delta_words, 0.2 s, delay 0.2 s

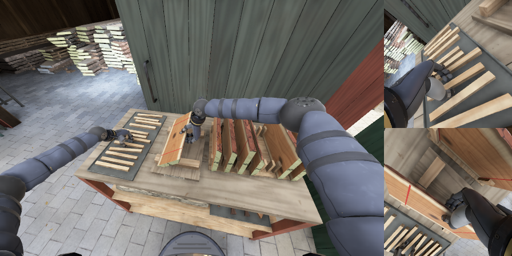R -44 513 464, -78 61 14, 62 79 -4, 17, tips 15 30 124, 22 63 125, 4 62 124, -12 62 121, -27 59 108. L -396 629 495, 0 100 1, -21 1 -98, 27, tips 15 -26 124, 24 -69 126, 6 -67 125, -10 -40 66, -21 -39 60. Base. Head 0 45. Camera 1496, 0 71 71, 100 0 0

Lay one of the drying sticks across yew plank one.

R right 6 down 22 near 1 tipaway 2 tipleft 16 close 15t503548471i498472487m500486494r501494498l500500500 L down 3 near 2 tipaway 0 open 1t500500500i500500500m501499501r500500501l501500500 B500500500
